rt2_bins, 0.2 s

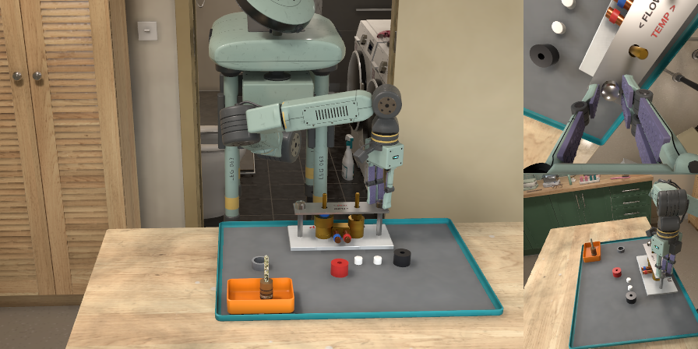R 622 232 115, 0 0 -100, -86 -50 0, 29. Base. Camera 2307 -104 879, -92 2 -38, 3 100 0

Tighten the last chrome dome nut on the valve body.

0 128 128 128 128 128 131 183 128 128 128
